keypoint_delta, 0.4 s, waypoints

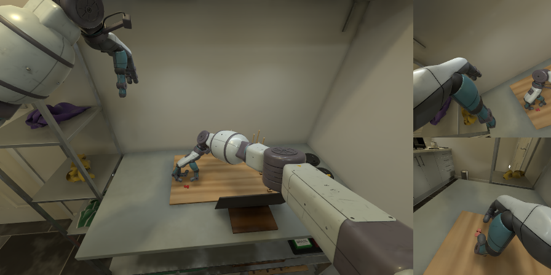R -110 705 574, 1 89 -45, -100 0 -4, 22, tips 24 28 133, 25 87 135, 9 54 93. L -277 186 576, 0 100 0, 12 0 -99, 119, tips 22 14 152, 30 -130 154, 6 -130 154. Base. Camera 748, 0 58 81, 100 0 0

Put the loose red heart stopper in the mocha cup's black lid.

R504518487496501498496501501t500499500m500500499 L500500500 B500500500
